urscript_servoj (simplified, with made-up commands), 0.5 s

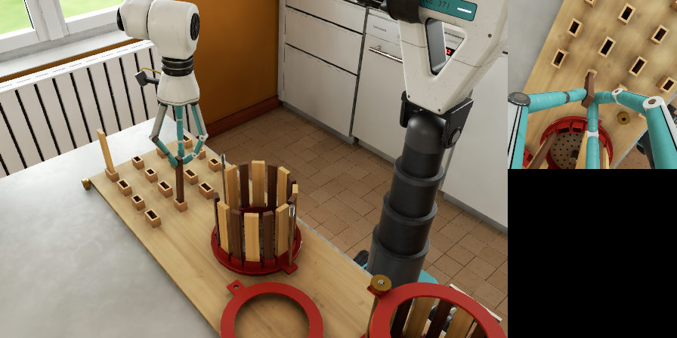R joints 112 53 -119 96 -82 74 39, 548 -255 1044, 10 0 -100, -100 -1 -10, 4, tips 0 -15 199, 4 3 197, -5 3 197. Torso joints 437. Base. Camera 906 454 1635, -48 -61 -62, -78 63 -2
servoj([1.9603, 0.9258, -2.0719, 1.6742, -1.4305, 1.2860, 0.6775])
rq_move(249)
set_thumb([0.000, -0.015, 0.199])
set_index([0.004, 0.003, 0.197])
set_middle([-0.005, 0.003, 0.197])
set_torso([0.437])
set_base([0.000, 0.000, 0.0000])

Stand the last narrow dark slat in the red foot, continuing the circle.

servoj([2.0338, 0.9015, -2.0265, 1.6694, -1.3677, 1.3898, 0.7651])
rq_move(223)
set_thumb([0.000, 0.009, 0.189])
set_index([-0.019, -0.012, 0.184])
set_middle([0.018, -0.010, 0.185])
